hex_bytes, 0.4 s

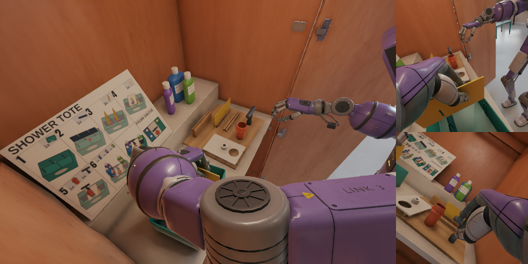R 304 571 583, -55 81 21, -75 -59 29, 14, tips 15 33 124, 21 61 125, 4 62 125, -13 61 121. L -18 527 299, 34 94 -10, -53 10 -84, 0, tips 15 -41 124, 22 -55 125, 4 -54 125, -12 -51 122. Base. Camera 697, -5 74 67, 100 7 0

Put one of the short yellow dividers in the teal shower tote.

800800800800800800DA08008008008008008008008008008008008007D28118517C27D5757FFF8008008007F47F3808800800800800800800800800800
